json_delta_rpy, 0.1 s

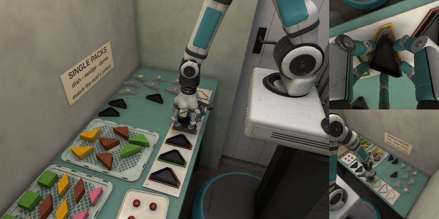R 379 47 46, 0 0 -100, 95 31 0, 57, tips 0 -36 146, 35 -11 146, 22 29 146, -22 30 146, -35 -11 146. Base. Camera 234 736 662, 26 -74 -62, -94 -33 0

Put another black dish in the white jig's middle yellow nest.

{"arm": {"position": {"x": 0.4, "y": 0.0, "z": -1.4}, "grip": 0.27}}
